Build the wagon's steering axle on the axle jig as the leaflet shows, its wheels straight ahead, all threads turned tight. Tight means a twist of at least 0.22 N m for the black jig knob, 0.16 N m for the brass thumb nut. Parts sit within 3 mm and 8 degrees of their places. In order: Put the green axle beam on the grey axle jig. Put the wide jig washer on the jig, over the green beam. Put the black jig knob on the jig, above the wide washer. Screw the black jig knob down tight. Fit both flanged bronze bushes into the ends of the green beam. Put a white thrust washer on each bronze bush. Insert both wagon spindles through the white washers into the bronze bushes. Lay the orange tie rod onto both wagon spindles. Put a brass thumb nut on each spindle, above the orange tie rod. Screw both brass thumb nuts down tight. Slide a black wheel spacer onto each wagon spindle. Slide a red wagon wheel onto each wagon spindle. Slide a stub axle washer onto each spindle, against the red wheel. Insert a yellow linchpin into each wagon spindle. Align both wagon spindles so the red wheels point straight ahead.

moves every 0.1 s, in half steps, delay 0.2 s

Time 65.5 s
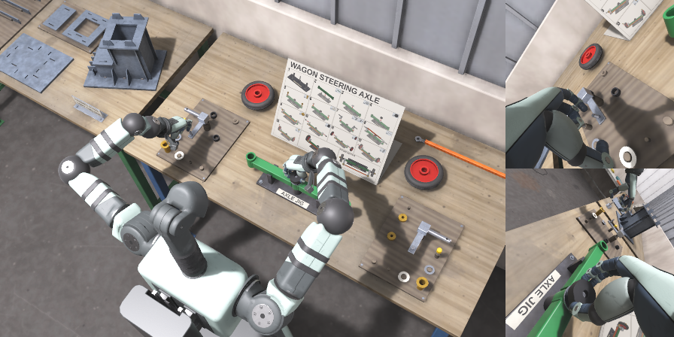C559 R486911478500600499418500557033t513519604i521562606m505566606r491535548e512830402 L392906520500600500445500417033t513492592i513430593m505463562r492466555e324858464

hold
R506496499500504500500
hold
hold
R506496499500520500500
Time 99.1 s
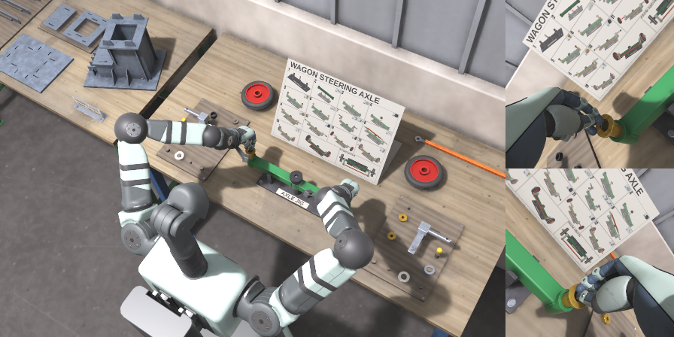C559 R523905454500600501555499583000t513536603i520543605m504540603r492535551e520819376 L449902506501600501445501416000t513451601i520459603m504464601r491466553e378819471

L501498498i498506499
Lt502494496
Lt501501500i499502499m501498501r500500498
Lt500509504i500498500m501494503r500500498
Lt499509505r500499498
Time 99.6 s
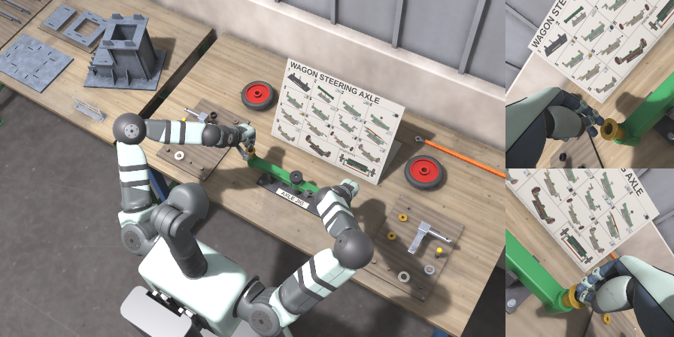C559 R523905454500600501555499583000t513537603i520543605m504540604r492535551e520819376 L449899505501600501445501416000t512451600i520460604m504466601r491466552e378818470

L501498498i501498500m500493503r500499500
Lt498508503r500500501
Lt498512503i501498501m500492503r500501503
Lt498511503m500493503r500501503
Ri501501501 Lt497511503i501499501r500500503
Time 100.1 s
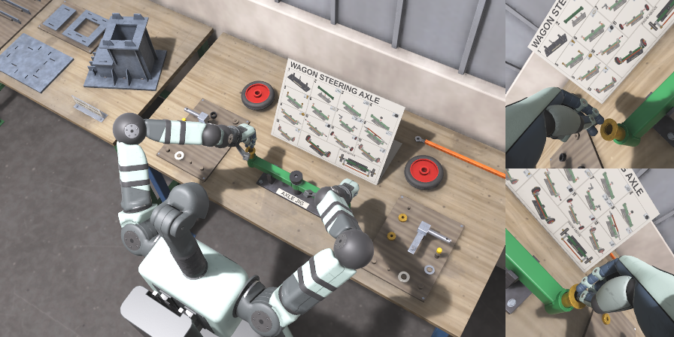C559 R523905454500600501555499583000t513537603i520543605m504540604r492535551e520819376 L449899505501600501445501416000t513452602i521458604m504464601r491465551e378818470

Lt497508502i501500500m499495502
Rt501502499 Lt497512503i502497501m499491503r500500501
Ri500501500 Lt497519503i502491501m499485504r500500501
Lt497523503i501487501m499482504
Rt500503499m500502501 Lr500500501
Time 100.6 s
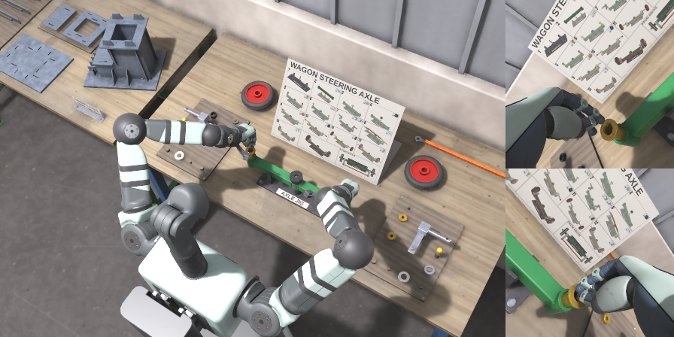C559 R523905454500600501555499583000t513536603i520542605m504540604r492535551e520819376 L449899505501600501445501416000t513453601i522459604m504463600r491466554e378818470

Lm501492501
Lt500504501i499498500
Lt501501501
Li498500500m501500501
Lt501499500
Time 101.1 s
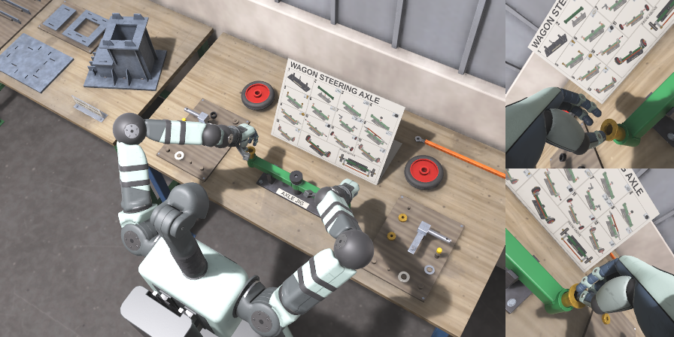C559 R523905454500600501555499583000t513537603i520543605m504540604r492535551e520819376 L449899505501600501445501416017t510476604i522446605m504445604r492466555e378818470

Lt501499500
Lm500501500
Lt502500500i499501500m501501500
Lt501497500i499503500m501502500
Lt501494500i499506500m500505500
Lm500505500
Rm501501501 Lt500495500i500506500m500505500
Lt500495500i500506500m500505500
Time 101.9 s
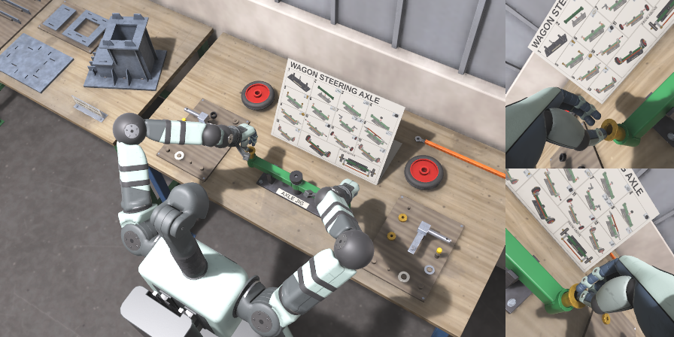C559 R523905454500600501555499583000t513537603i520543605m504540604r492535551e520819376 L449899505501600501445501416010t513472605i520449606m505448605r492466555e378818470

Lt500495500i500506500m500505500
Lt500495500i500505500m500506500
Lt500497499i500503499m500502499
L500506500t502483493i498510496m499508496r500500499
Ri500500501 L500524503499500502500t503477489i497511495m499511494r500500497
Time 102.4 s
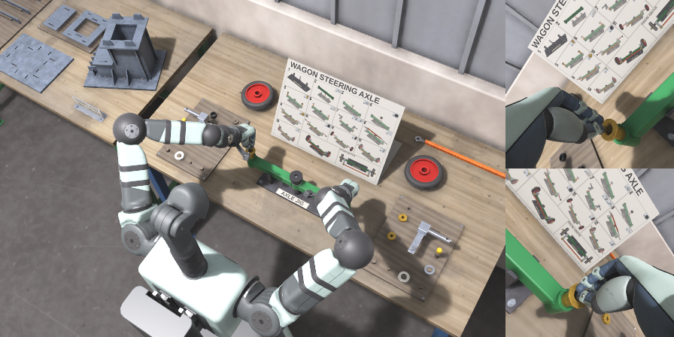C559 R523905454500600501555499583000t513536603i520543605m504540603r492535551e520819376 L449899505501600501445501416000t513465605i520457606m505456606r492466555e378818470

Rt501503499 L499536504t503478490m499510495
L499530504497500500500t502488496i499503499m500505498
L498518499t501498499i501498500m500500501r500500498
Ri500501500 L498512496500500500500r500500498
Rt500503499m499502502 L497512495t501499499m500499500
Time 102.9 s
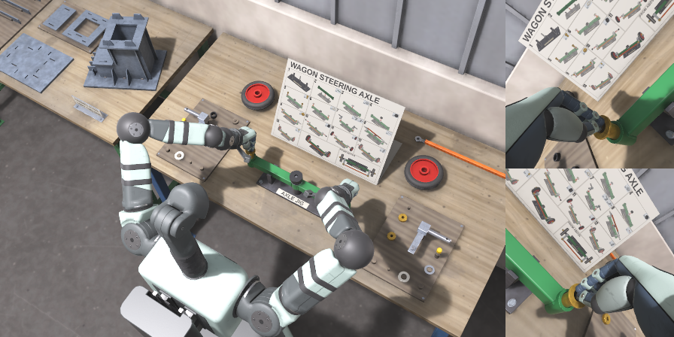C559 R523905454500600501555499583000t513536603i520542605m504540604r492535551e520819376 L449905506500600500445500416000t512462604i520459605m505458605r492466552e379820472

L497512495t501497499
L497512495m499500500
Rm500502501 Lt502485494i498505498m499506498
Lt505469482i496513493m498514492r500499500
R502514494 L495514493t509458467i492521487m498520486r500499499
R503518493 L492522491t508461469m499520486r500499498
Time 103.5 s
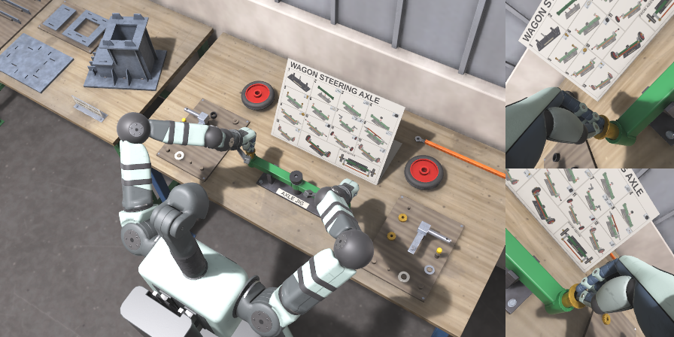C559 R523905454500600501555499584000t513536603i520543605m504540604r492535551e520819376 L449905506501600501445501416000t512464604i520460605m504458604r492466551e379820472

R505520491 L489528491t508464471i494520487
Lr500499498
Lt508464471r500499498
Li494517489
L491524498t506468475i495515491m498517489r500499498
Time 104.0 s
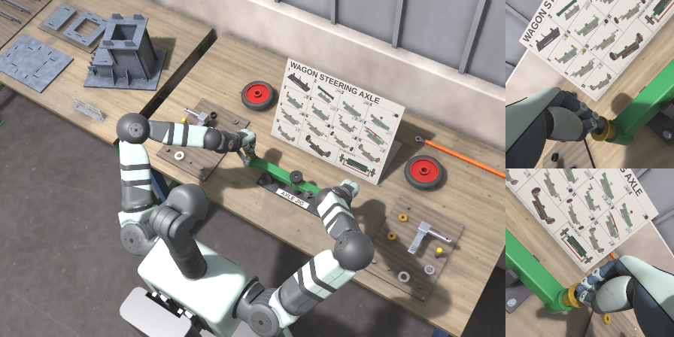C559 R523905454500600502555498584000t513536603i520542605m504540603r492535551e520819376 L449906505502600501445502416000t512457602i519463604m505459603r492465549e379821472

R505522494 Lt504474482i497512494m498513492r500499498
R508524494 L492528501t502480487i498508496m498510495
R509528492 L491532505t500488493i500504499m498506498r500499498
Lt499495497i503500500m497501500
Rt501514494i499496498m500498500 Lt500501499i506497502m497497502
Rt504530482i497488493m499490494 Lt499501499i504494502r500501501
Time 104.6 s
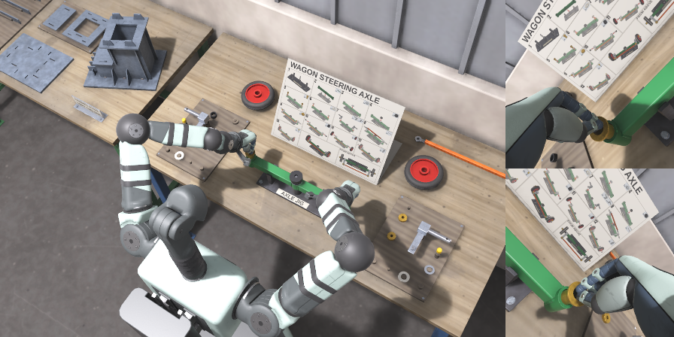C559 R524906453500600502555498583000t513536603i519541605m504539602r492535551e521820376 L450906504502600501445502417000t511460602i517463604m506460604r491463546e379821473

Rt507542468i495481488m498483489r500500499 Lt499501499i504493503r500501503
Rr500501498 Li504493503r500502504
Rt507537472m498486491 Lt498501499m499495503r500501504
R498512506t507533473r500501498 L489528504i505493503
R492516509t507533473r500501498 L489532504r500500502
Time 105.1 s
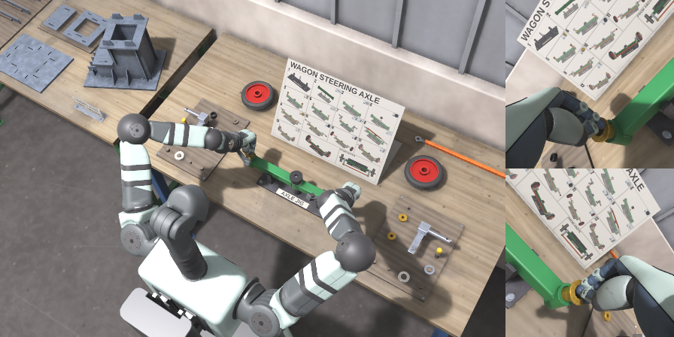C559 R524908452500600501555499584000t513545601i519540604m504532598r492535550e521820376 L449907505502600501445502416000t511461601i519465603m503461604r492464547e379821473

Rt507534473i495481488 Lt497500499
hold
R495516506 L489530504t497501500i506492503
Rm499493496 Lm499494504
Lt497501499i506491503
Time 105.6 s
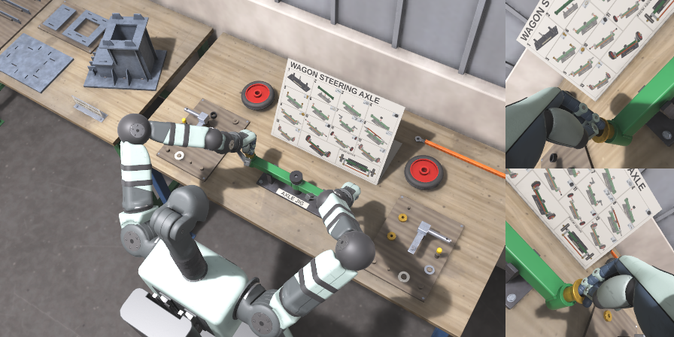C559 R524908453500600501555499583000t513546601i519540604m504531597r491537547e521820377 L450907505502600501445502417000t511462601i519466603m503461603r492465550e380822473

R496510502i495481489 Lt496501499m498494504
R496498502 Li507491503
R497486503 Lm498493504
R498474506
R495468509 L486524501
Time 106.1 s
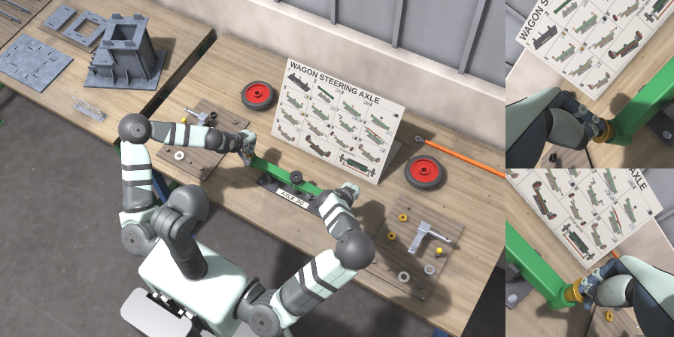C559 R524908453500600500555500583000t513549600i519541604m504528596r491537547e520820377 L450908505501600501445501417000t511463600i519467602m503461603r492465550e380822473

R493480505t504513490i497489494m500501501
Rt505515489i496488493m500499500r500499501 Lm498492505
R499500502t505517487i496487493m500498499
Rt505519485i496486492m500496498 Lt496500500
Rt505517486i496487493m500497498
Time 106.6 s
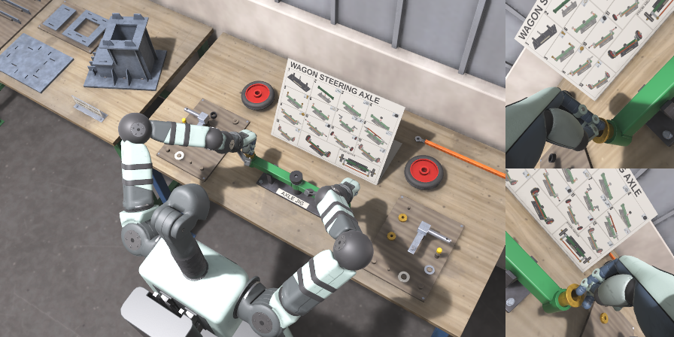C559 R523903454500600500555500583000t513554597i519539603m504529597r491536547e519818376 L450908505501600501445501417000t511463600i519466602m503461603r492465550e380822473

Rt503510492i497492495m500502500r500500501
Rt501491503i500503500m501513505r500499504
Rt499474508i502513501m500521506r500498507
Rt498471509i502515501
Rt498471510i502513501m500521507
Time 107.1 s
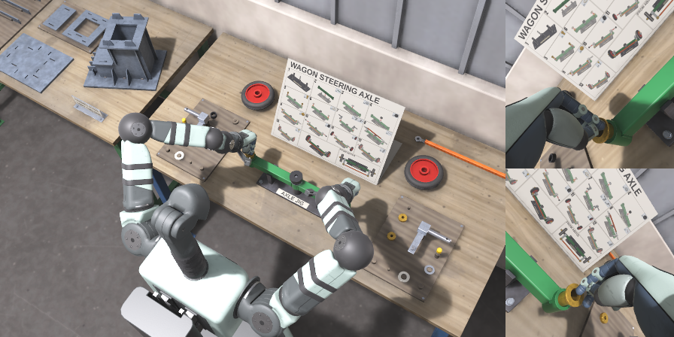C559 R524904454500600500555500583000t513554596i520540603m504532597r492535550e519818376 L450908505501600501445501417000t510463600i519466602m503461604r492465550e380822473

Rt498475508m500517506 Lm498492504
Rt497475508i503511503m499516507
Rt497475507
Rt496475507
Ri500505502m500507503 Lt496501499
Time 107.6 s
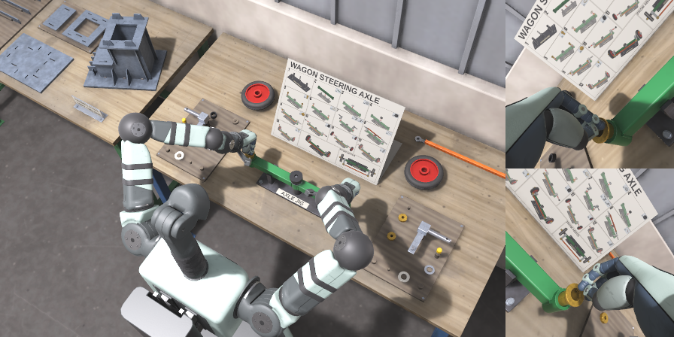C559 R523904454500600500555500583000t513547598i521546602m504543599r492534555e519818375 L450908505501600501445501417000t510462600i519466602m503461603r492465550e380822473

Rt499495500m501501500 Lt497501499
Rt501499500m501500500
Ri499499500
Rm501500500
Rt501500500
Ri499500500
Ri499500500
Rt501501500m500500501
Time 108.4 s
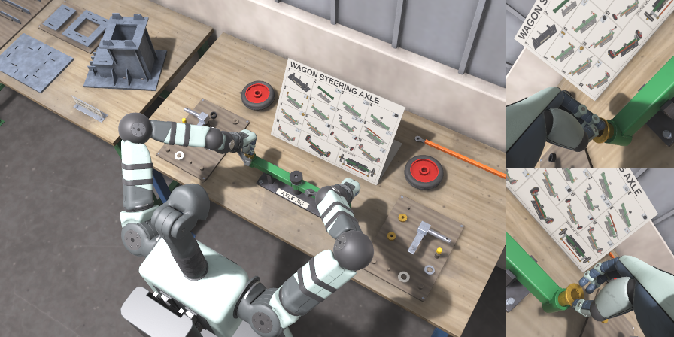C559 R523904454500600500555500583017t511524605i521554605m505554605r492534555e519818375 L450908505501600501445501417000t510463600i519466602m503461603r492465550e380822473

hold
R496500505
Ri500499500
R497500503
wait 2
Rt500503500i500498501m500497500
Rt500505500i500496501m500494500
Rt500505500i500495500
Rt500505500i500493500m500494500
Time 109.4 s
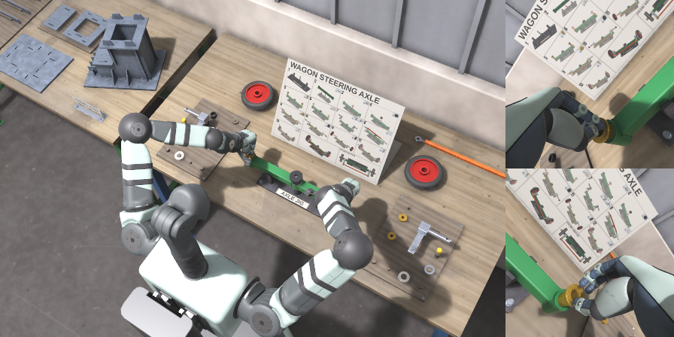C559 R524904454500600500555500583015t512526605i520553605m505554606r492534555e519818376 L450908505501600501445501417000t510463600i519466602m503461603r492465550e380822473

Rt500505500i500493500m500494500
Rt500505500i500494500m500494500
R496502502t500505500i499495499m500495499
R496506502t501510496i498493497m500495497
R496510502t503525488i496486494m499488493r500501498
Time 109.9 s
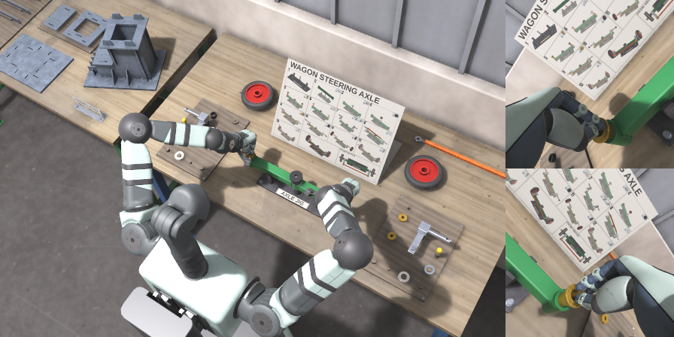C559 R524904454500600500555500583000t512533605i521545606m505545606r492534555e519818376 L450908505501600501445501417000t510463600i519466602m503461603r492465550e380822473

R497512503498500499500t505534479i495483491m498483489r500500497
R496514502t504525487i496487494m499488493
R497512500t503516493i498491496m499493496r500500498 Lt496501500
R495514496t501505497i499497499m499497499r500500498
Rt500498500i500502501m500501501r500500498
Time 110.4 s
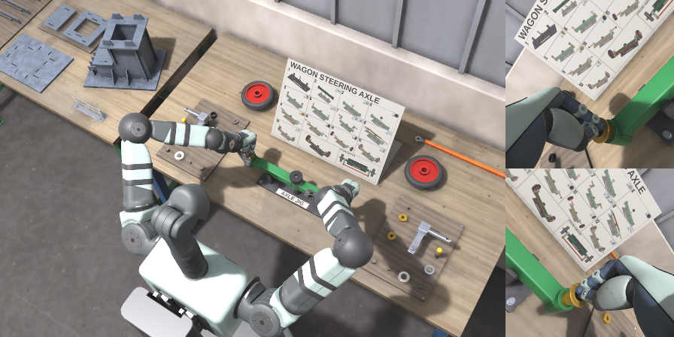C559 R523906454500600500555500583000t512540603i520540605m505540604r492534553e519819377 L450908505501600501445501417000t510463600i519466602m503461603r492465550e380822473

Rr500500498
Rt500499500r500501498
Rt500500499m500501501r500501499 Lt497501500
R498518499r500501500 L492526504
R498526496i501502501r500500501 L492538501
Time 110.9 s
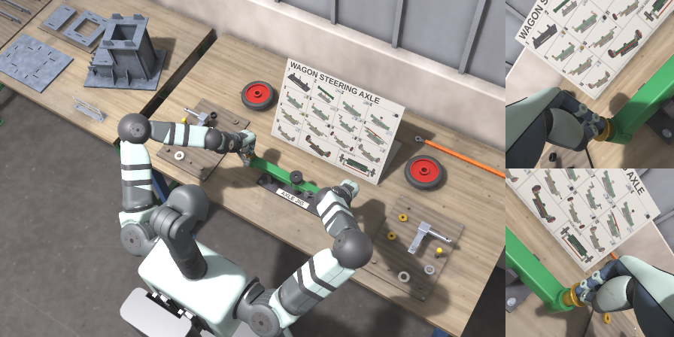C559 R523906454501600501555499583000t512537603i520540605m504540604r491534549e519819377 L449908505501600501445501417000t510462600i520464603m502459604r492465550e380822473

R497530495t501501499m500502501 L492544501
R498530493t501501499r500500501 L492542501
Ri502504501m499503502
hold
Rt500501499m499504502
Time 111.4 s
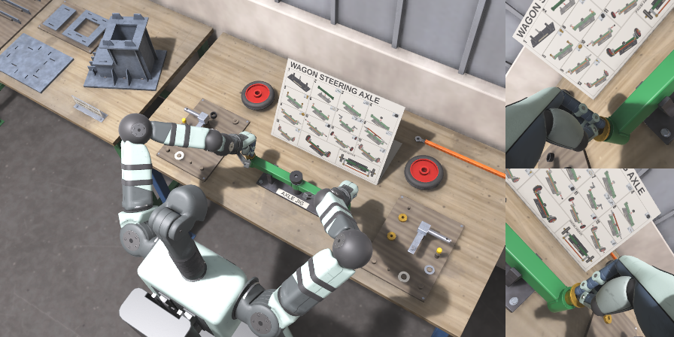C559 R522907454501600502555498583000t512536602i520538604m504539603r492535550e520819378 L449910505502600501445502417000t510462600i520464603m502460604r492465550e380823474

Rm500504503
R501522498i502505502 L492530501
R504526498 L492538501t497502500
R504528498t500501500m499505503 L492544501i506492503
L492542501
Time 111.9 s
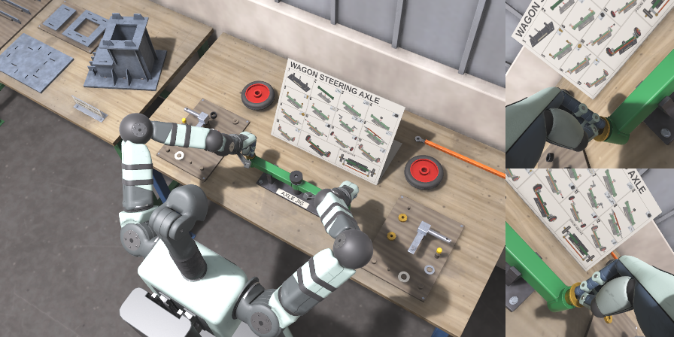C559 R523907454501600501555498583000t512535602i520538604m504539603r491535551e520820378 L449911505502600501445502417000t510462600i520464603m502460604r492465550e381823474

hold
hold
Rt500500499
Ri502504501 Lt498502500
Li505493502
hold
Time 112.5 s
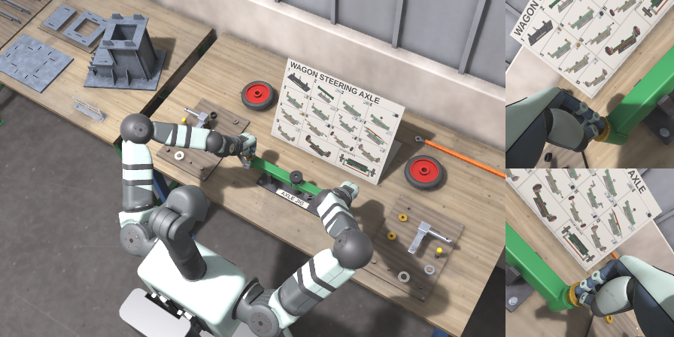C559 R523908454501600502555498583000t512536602i521539605m503540603r491535551e520820378 L449912505502600501445502416000t510463600i520464603m502460603r492465550e381824475

R503524497
L492534501
R503530497
R504540495
R503544493
Li504494503
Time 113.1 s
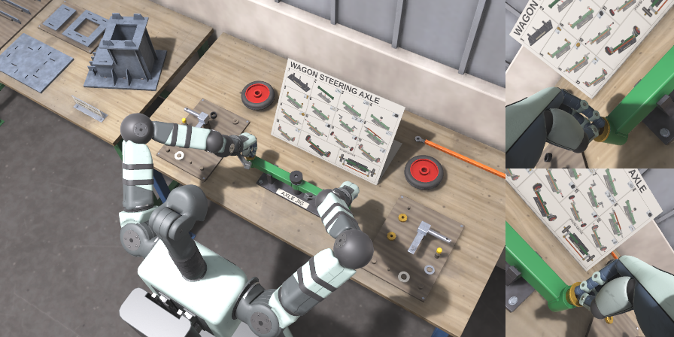C559 R523908454501600502555498583000t512535601i520538604m503539603r491535551e520820378 L449912505502600501445502416000t510463599i520463603m502460603r492465550e381824475

hold
hold
R505540491
R505546491 Li504494502
R505544491
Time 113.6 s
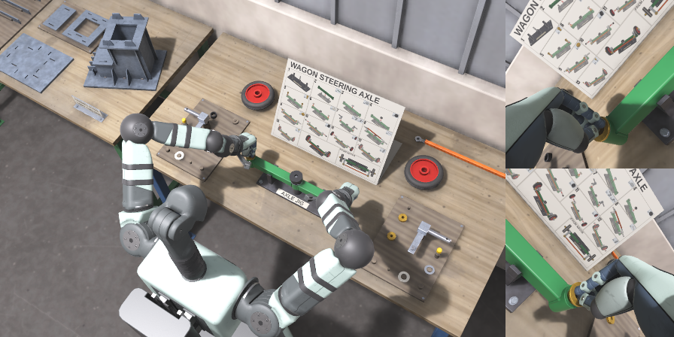C559 R523910454501600503555497583000t512535602i520538604m503539602r491535551e521821378 L449912505502600501445502416000t510464599i520464603m502460603r492465550e381824475

R505538491
hold
hold
Ri502505502
R503534493
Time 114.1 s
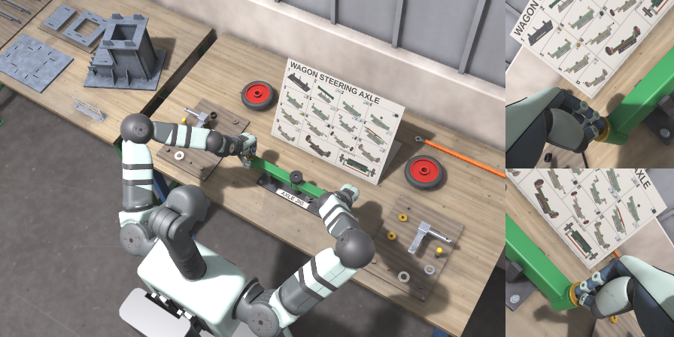C559 R523912453500600502555498584000t512535601i521538604m503539603r491535551e521822379 L449912505502600501445502416000t510464599i520464603m502460603r492465550e381824475

R503542493
R503546493
hold
Li503495502
hold
hold
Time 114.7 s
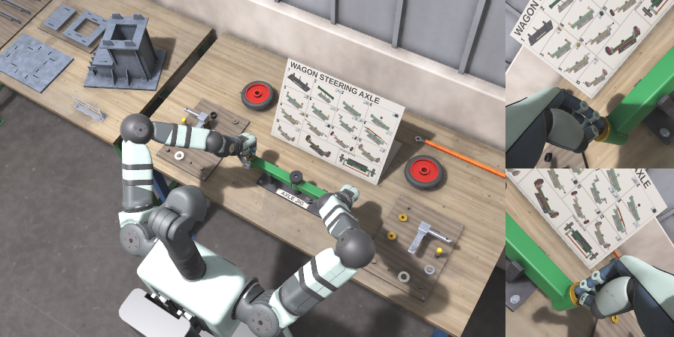C559 R523913454501600503555497583000t512535601i521539605m503540603r491535551e522823379 L449912505502600501445502416000t510464599i520464603m502460603r492465550e381824475

R501520493 L494514501
R501500496 L497496500
R500476500i501503501e495488491 L500474500e491488492
R497458503 L501456498i501498501
R494462498t500508498i498496499m500497499 L499462494t502484493i497508497m500507495
Rt503525487i495487493m500487492 Lt506469482i494516492m500517488
Rt507537475i492480488m499480486r500500499 Lt502512504i499498501m503500501r500501505
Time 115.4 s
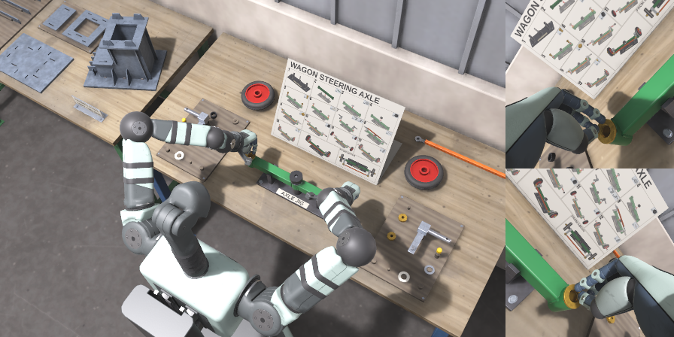C559 R524909454500600499555501583000t512536601i522543606m503543606r491535551e520820377 L449908506500600500445500416000t509465599i523459605m501454607r492465550e379822473

Rt506533476i496481488r500500498 Lt500516507m502498502
Rt505528481i501483491m496486490 Lt497517508
R498500499t503520487i500490495m496489493r500501498 Lt497515507i503495501
R498498496t502512492i501496499m496494497r500501498 L497500497
Rt502503497i504500501m495497499r500501498 Lt497513505
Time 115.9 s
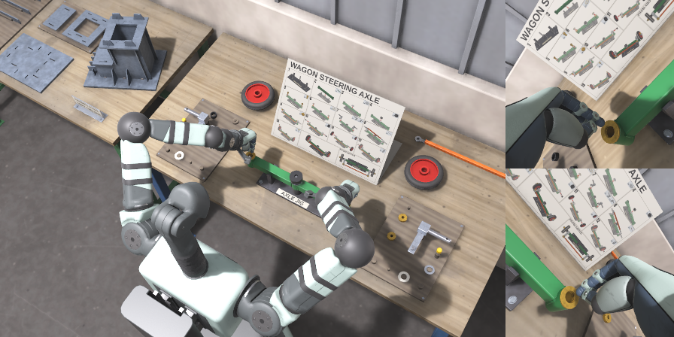C559 R523907454500600499555500583000t512541601i518538603m506542605r491535549e520819376 L449906505500600500445500416000t512457598i520461604m504458606r492466555e379821472

Rt503496500i507505502m496501501r500501498 Li502496501
R500502497t502494501 L498502499t496512503
Ri502503501m502501501r500500501
Rt501497501m501500500r500499503 Lt496513503i502496501
Rm501499500 Li503494502m499497501
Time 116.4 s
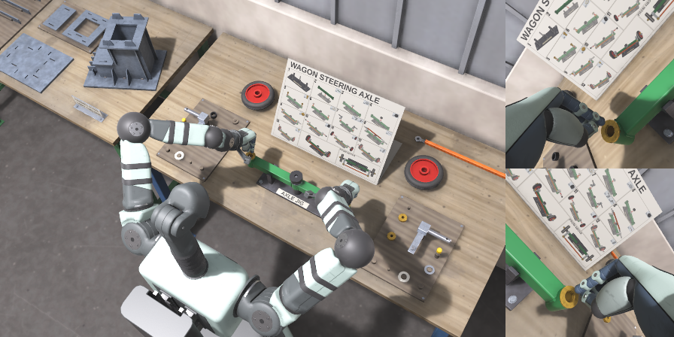C559 R523906454500600500555500583000t511538600i521540605m502544606r491537546e520819376 L449906505500600500445500416000t512458599i521461605m504459605r492466555e379821472

Rt501501501i500501500m501498499r500499503 Lt495522506i505484504m499501496
Ri499499500 Lt494532506i501466504m499507481
Rt501502501m501498499 Lt499540502i497460500m500507465
Ri499498500 Lt502533498i492465496m500502466
Ri499498499 Lt504521497i493479495
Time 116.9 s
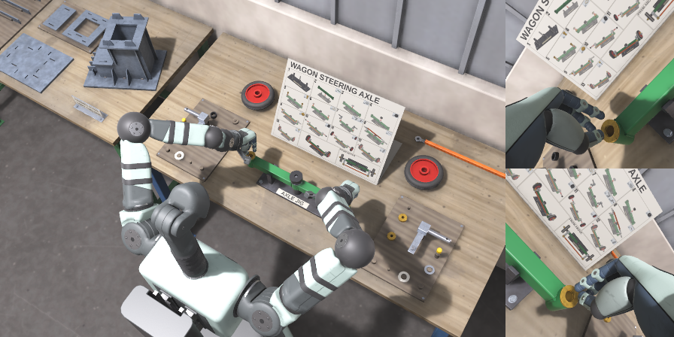C559 R523907453500600500555500583000t512536601i522543606m504543606r492535550e520819376 L449906505500600500445500416011t508478604i525446608m504461600r492466555e379821472

Rt500502500i498498499 Lt503511497i495490496m501498492
Rm500498499 Li496494498m501499496
Lt501502500m501499497
Rt501502500i501502501
Rt501495502i502509503m500495495 Li499499500
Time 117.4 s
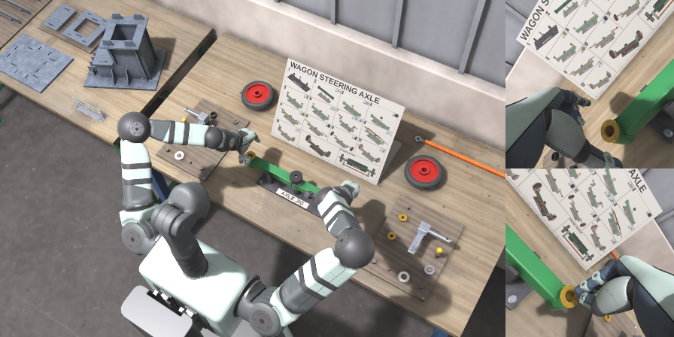C559 R523907453500600500555500583000t512536603i520540605m505542606r492535550e520819376 L449906505500600500445500416059t511511602i516414605m504464565r492466555e379821472

Rt500481504i501525504m499490483r500499502 Li499500500
Rt498466503i497537502m500490468r500499503 Lm500501500
Rt498464500i495537498m500496466r500499504 Lt501499501i499500500
Rt500470497i492529495m501503474r500499504
Rt502481496
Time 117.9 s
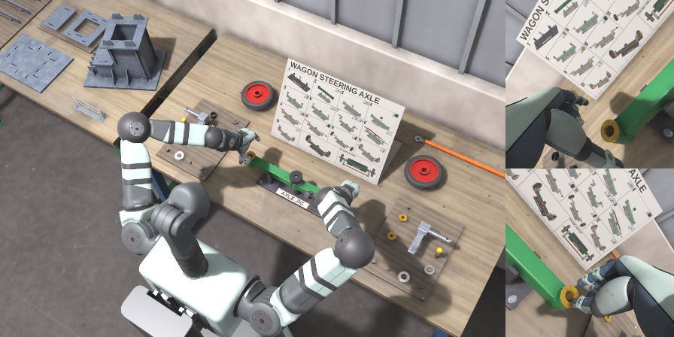C559 R523907453500600500555500583014t512520607i521561609m504532589r492534552e520819376 L449906505500600500445500416062t512511603i514411604m505463563r492466555e379821472

Rm501503495r500500501
Rt501496499m500502498
Rm500501499
R502488494t500508501i499497501 L493484499t500495501i500503501
R510464485t500511498i499493502 L480452502t500492501i499506501
